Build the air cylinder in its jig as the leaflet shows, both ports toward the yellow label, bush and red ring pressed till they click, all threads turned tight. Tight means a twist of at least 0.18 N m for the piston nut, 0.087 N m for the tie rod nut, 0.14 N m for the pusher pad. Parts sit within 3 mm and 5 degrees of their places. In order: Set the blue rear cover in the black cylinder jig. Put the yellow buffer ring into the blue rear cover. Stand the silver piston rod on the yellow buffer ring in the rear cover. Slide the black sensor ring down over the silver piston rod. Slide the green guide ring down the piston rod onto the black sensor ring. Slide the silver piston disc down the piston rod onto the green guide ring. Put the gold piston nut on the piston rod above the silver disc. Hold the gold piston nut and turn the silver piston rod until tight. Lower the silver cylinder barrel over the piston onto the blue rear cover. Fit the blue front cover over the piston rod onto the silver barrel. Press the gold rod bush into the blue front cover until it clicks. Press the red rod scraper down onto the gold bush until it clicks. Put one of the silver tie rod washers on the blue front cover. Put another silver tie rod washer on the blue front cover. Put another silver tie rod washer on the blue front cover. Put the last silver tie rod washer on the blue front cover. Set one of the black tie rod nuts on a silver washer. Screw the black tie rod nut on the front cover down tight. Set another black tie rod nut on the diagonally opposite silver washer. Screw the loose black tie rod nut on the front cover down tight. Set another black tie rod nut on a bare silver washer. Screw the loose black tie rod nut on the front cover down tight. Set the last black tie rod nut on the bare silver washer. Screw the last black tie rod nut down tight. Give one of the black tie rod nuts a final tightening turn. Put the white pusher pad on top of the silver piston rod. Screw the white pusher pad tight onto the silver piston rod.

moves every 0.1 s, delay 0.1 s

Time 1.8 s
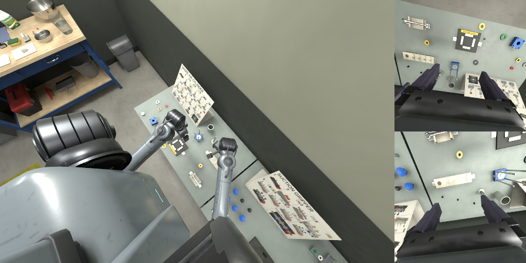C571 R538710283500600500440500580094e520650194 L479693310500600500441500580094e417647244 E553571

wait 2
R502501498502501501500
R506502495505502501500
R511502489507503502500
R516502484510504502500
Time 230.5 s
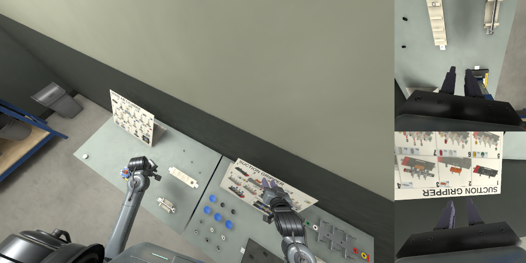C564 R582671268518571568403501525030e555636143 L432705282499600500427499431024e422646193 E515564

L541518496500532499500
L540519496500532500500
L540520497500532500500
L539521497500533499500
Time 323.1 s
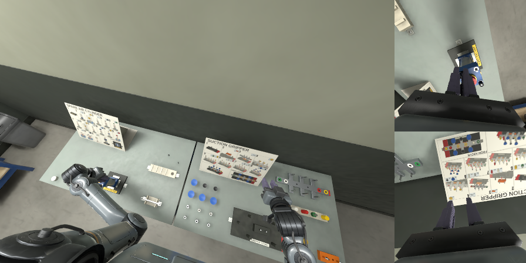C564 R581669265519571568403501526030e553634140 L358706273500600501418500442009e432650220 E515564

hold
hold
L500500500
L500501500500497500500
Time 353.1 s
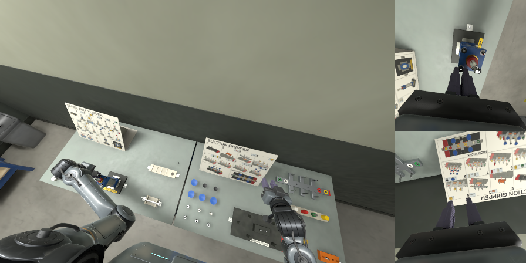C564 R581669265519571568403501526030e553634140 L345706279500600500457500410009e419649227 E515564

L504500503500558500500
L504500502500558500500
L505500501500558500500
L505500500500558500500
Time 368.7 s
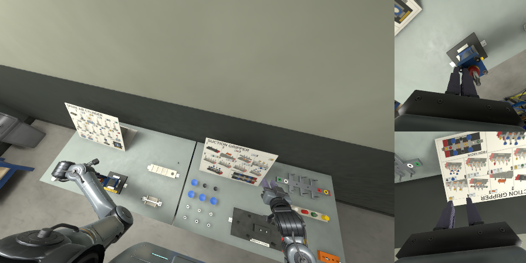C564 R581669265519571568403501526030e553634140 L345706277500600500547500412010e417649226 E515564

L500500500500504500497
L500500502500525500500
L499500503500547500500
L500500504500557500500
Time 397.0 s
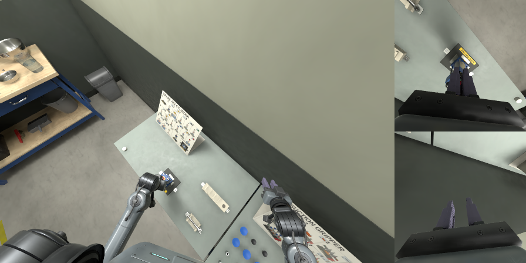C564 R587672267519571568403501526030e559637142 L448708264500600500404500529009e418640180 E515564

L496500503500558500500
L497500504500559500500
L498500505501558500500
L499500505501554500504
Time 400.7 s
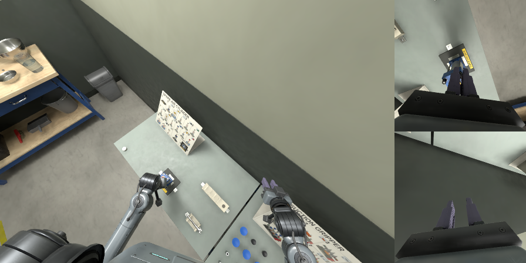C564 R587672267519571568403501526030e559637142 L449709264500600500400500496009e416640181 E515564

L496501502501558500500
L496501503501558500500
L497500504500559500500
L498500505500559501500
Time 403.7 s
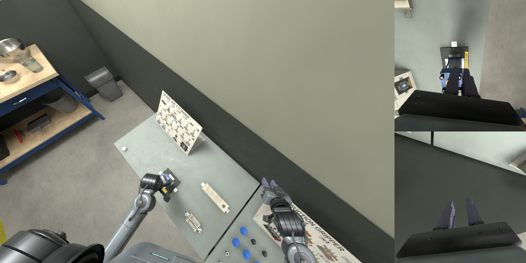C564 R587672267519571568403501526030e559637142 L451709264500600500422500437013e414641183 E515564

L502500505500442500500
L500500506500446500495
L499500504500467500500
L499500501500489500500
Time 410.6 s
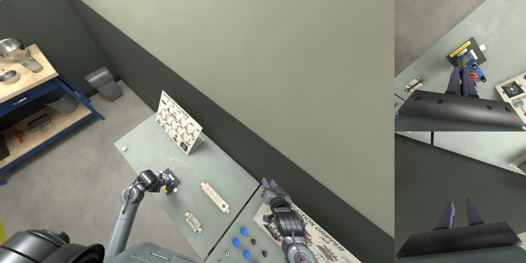C564 R587672267519571568403501526030e559637142 L447709267500600500503500600009e427643182 E515564

hold
L500499500500500500504
hold
hold
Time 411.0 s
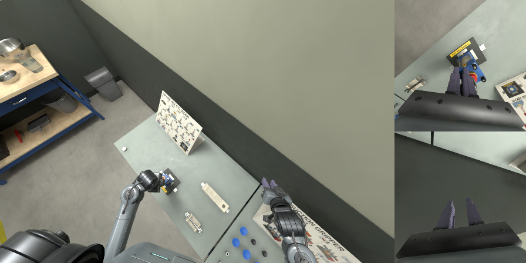C564 R587672267519571568403501526030e559637142 L446709267500600500503500600009e427642182 E515564

hold
hold
L500501500
L499501499500486500500
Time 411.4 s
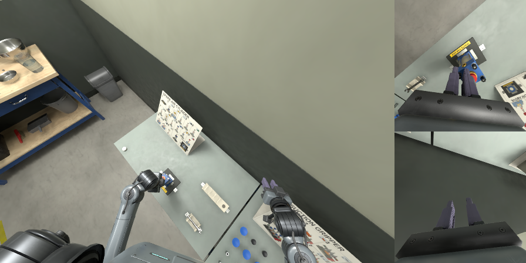C564 R587672267519571568403501526030e559637142 L447709267500600500503500600013e428642182 E515564

L498500496500463500500
L499500494500447500500
L502500495500442500500
L504500496501441500500
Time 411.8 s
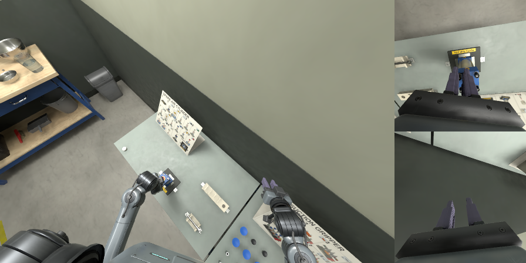C564 R587672267519571568403501526030e559637142 L446709265500600500446500584013e425641180 E515564

L505500497501442500500
L505500497500442500500
L506500499499441500500
L506500501500441500500
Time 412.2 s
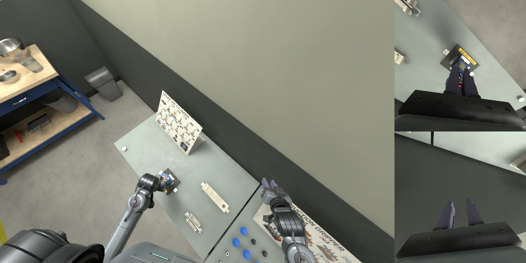C564 R587672267519571568403501526030e559637142 L448709264500600500401500511013e417639179 E515564

L506500502500442500500
L505500503500442500500
L505499504500441500500
L503499505500442500500
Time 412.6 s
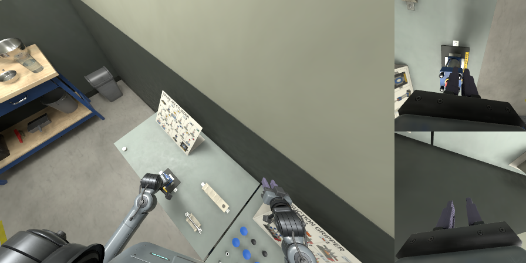C564 R587672267519571568403501526030e559637142 L451709265500600500430500429013e413641184 E515564

L500500506500442500500
L499501504500455500495
L499500502500479500500
hold
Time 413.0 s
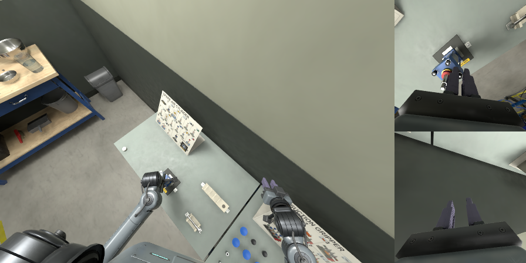C564 R587672267519571568403501526030e559637142 L451709266500600500496500400013e412644190 E515564

L500500500500500500500
hold
hold
L500500499500514500497
L500500498500537500500
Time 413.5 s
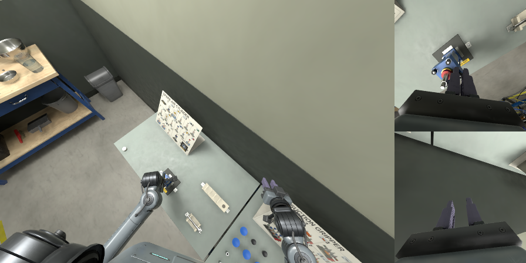C564 R587672267519571568403501526030e559637142 L451709266500600500497500400010e412644190 E515564

L499500497500553500500
L498500496500558500500
L497500497500559500500
L496500497500559500500
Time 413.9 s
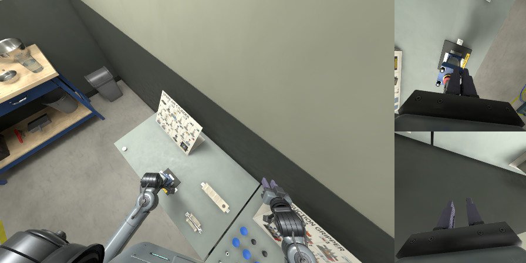C564 R587672267519571568403501526030e559637142 L450709265500600500433500426009e413642185 E515564

L495500498500559500500
L495500499500558500500
L495500500500558500500
L495500501500558501500
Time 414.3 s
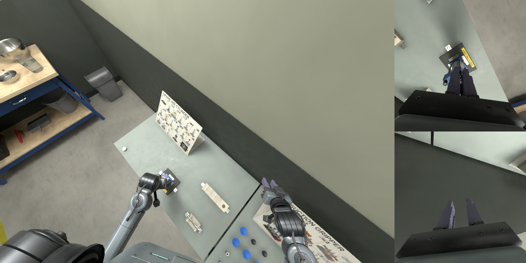C564 R587672267519571568403501526030e559637142 L449709264500600500400500507009e418640180 E515564

L495500502500558501500
L495500503500558500500
L497500504500558500500
L498500505500559501500
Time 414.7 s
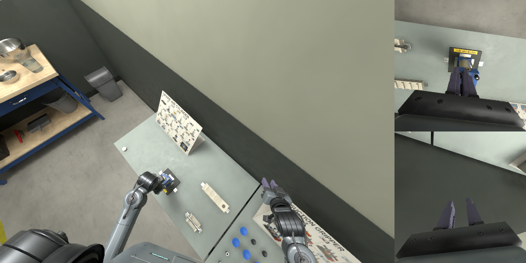C564 R587672267519571568403501526030e559637142 L447709265501600500443500582009e423641179 E515564

L498500504500545501504
L498500502500521500500
hold
hold
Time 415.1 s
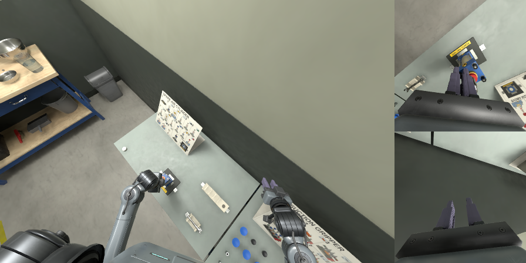C564 R587672267519571568403501526030e558637142 L447709267501600500503500600009e428642182 E515564

hold
hold
L500500499500486500500
L499499496500463500500
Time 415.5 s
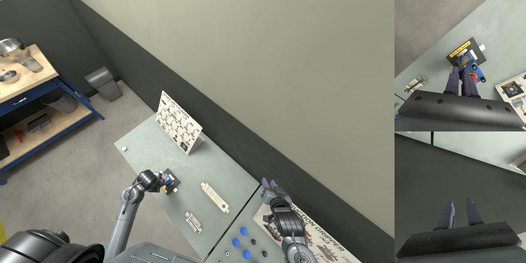C564 R587672267519571568403501526030e559637142 L446709267500600500503500600013e428642182 E515564

L500499494500447500500
L502500495500442500500
L504500496500441501500
L505500497500441501500
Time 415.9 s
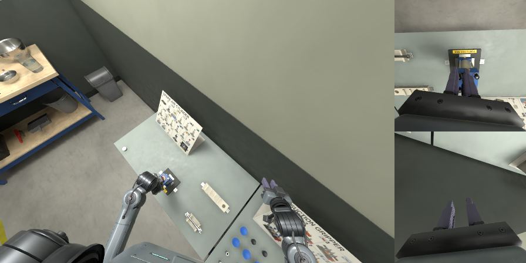C564 R587672267519571568403501526030e559637142 L446709265500600500437500578013e423640179 E515564

L505500497500442500500
L506500499500442500500
L506500500500442500500
L505500502501441500500
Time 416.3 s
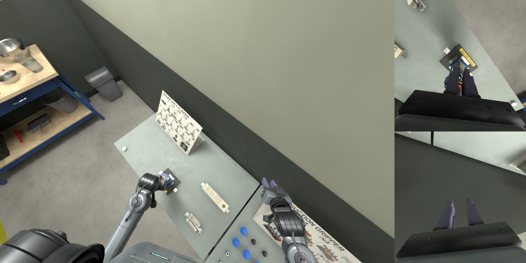C564 R587672267519571568403501526030e559637142 L449709264500600499400500500013e416640181 E515564

L505500503500441500500
L505500505500442500500
L504500505500442500500
L500500505500442500500
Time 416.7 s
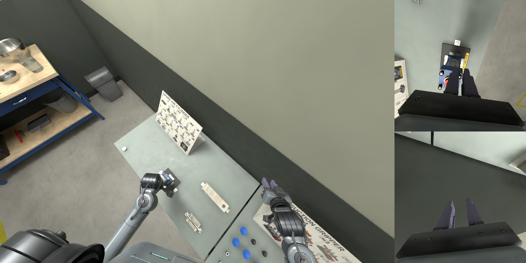C564 R587672267519571568403501526030e559637142 L451709265500600500438500421013e413642186 E515564

L499500504500455500495
L499500503500479500500
L500500501500495500500
L500500500
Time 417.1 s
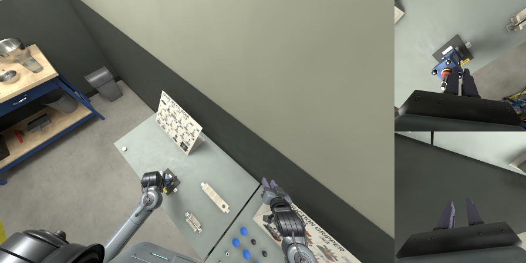C564 R587672267519571568403501526030e559637142 L451709267500600500497500400013e412644190 E515564

hold
hold
L500500499500514500497
L499500498500537500500
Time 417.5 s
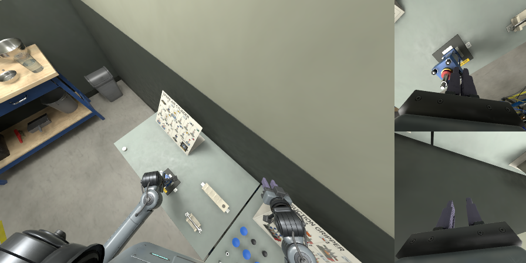C564 R587672267519571568403501526030e559637142 L451709266500600500494500400009e412644190 E515564

L498500497500553500500
L498500496500558500500
L497500497500559500500
L496500498500559500500
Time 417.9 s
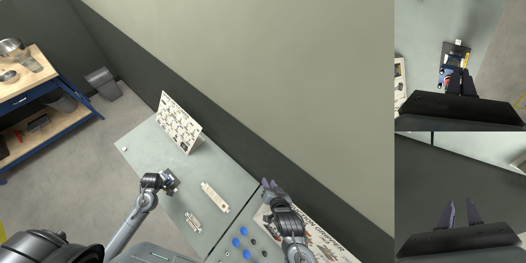C564 R587672267519571568403501526030e559637142 L450709265500600500425500434009e413642185 E515564

L495500499500558500500
L495500500500558500500
L495500501500559500500
L495500502500559500500
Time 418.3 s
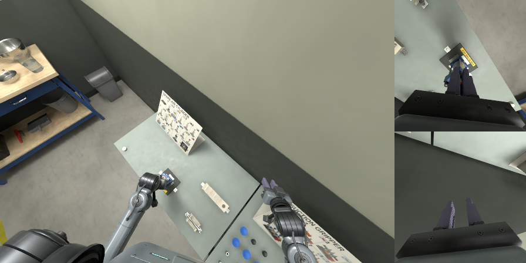C564 R587672267519571568403501526030e559637142 L448709264500600500402500518009e417640181 E515564

L495500502501558500500
L496500503501558500500
L497499504500558501500
L498499505500558501500
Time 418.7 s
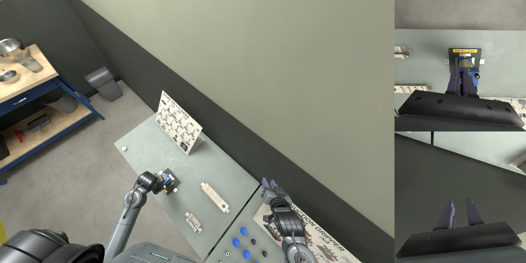C564 R587672267519571568403501526030e559637142 L447709265501600500453500588009e423641179 E515564

L498499504500545500500
L499499502500521500500
hold
hold
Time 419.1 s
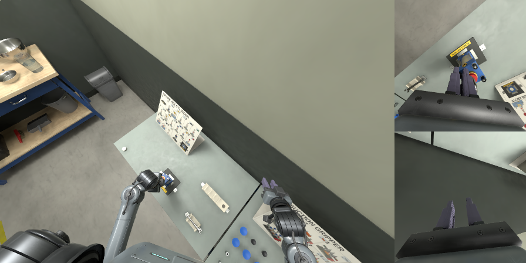C564 R587672267519571568403501526030e558637142 L447709267500600500503500600009e428642182 E515564

hold
L499500500501500500504
hold
hold
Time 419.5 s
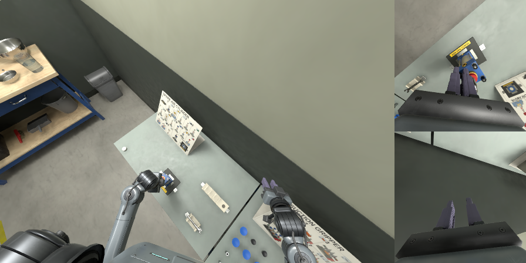C564 R587672267519571568403501526030e559637142 L447709267500600500503500600009e427642182 E515564

hold
hold
hold
L500500499500487500500
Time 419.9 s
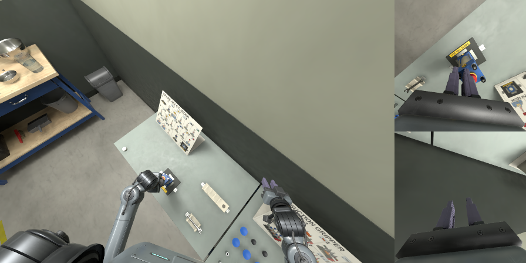C564 R587672267519571568403501526030e559637142 L446709267500600500503500600013e427642182 E515564

L499500497500463500500
L499500495500446500500
L502500494500442500500
L504499496500442500500
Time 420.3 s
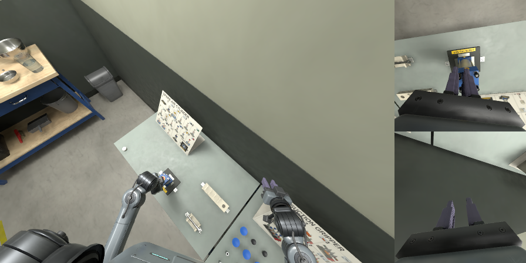C564 R587672267519571568403501526030e559637142 L446709265500600500446500584013e423641180 E515564

L505499496500442500500
L505500497500441500500
L505501499500441500500
L506500501500442500500
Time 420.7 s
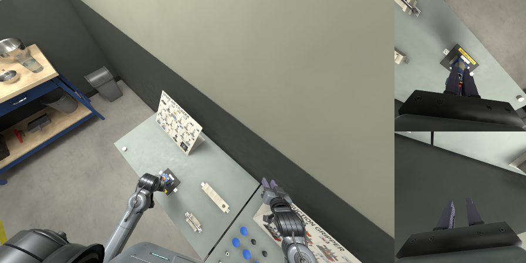C564 R587672267519571568403501526030e559637142 L448709264500600500401500510013e417640180 E515564

L506500502500442500500
L506500503500442500500
L505500504500441500500
L502500505500442500500
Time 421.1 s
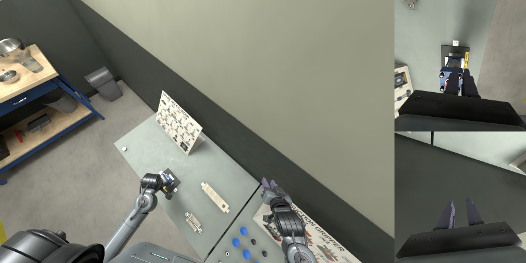C564 R587672267519571568403501526030e559637142 L451709265500600500430500429013e412641185 E515564

L500500505500442500500e502505509
L500500504500455500495e502504506
L499500502500478500500e501502504
hold
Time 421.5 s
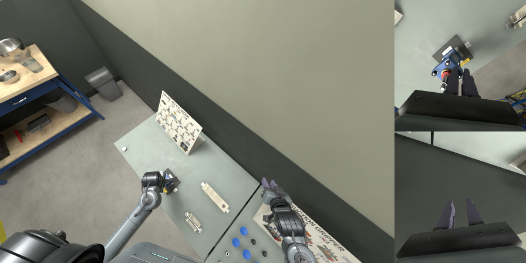C564 R587672267519571568403501526030e559637142 L451709266500600500496500400013e412643190 E515564

hold
hold
hold
L500500500500514500500
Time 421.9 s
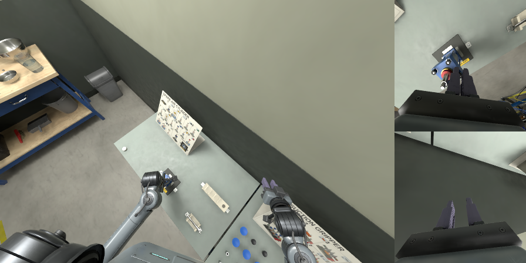C564 R587672267519571568403501526030e559637142 L451709267500600500497500400009e412644190 E515564

L500500498500538500497
L499500497500553500500
L498500496500558500500
L497500497500559500500
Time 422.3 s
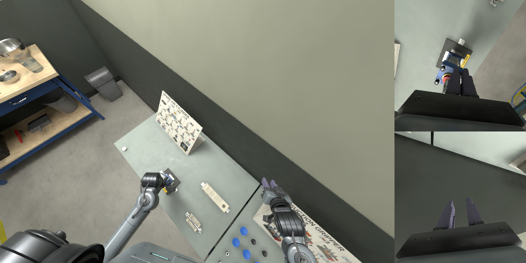C564 R587672267519571568403501526030e559637142 L451709265500600500441500419009e413642187 E515564

L496500498500558500500
L496500499500558500500
L495499499500558500500
L495499500500559500500
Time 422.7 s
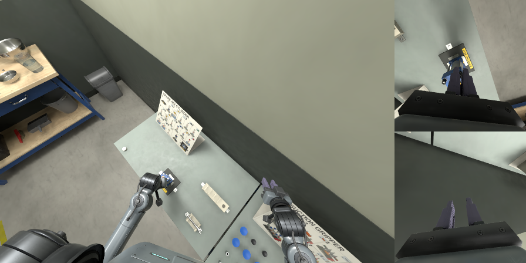C564 R587672267519571568403501526030e559637142 L449709264500600500400500496009e416640182 E515564

L495499502500558500500
L495499502500558500500
L496499503500559501500
L497499504500559501500
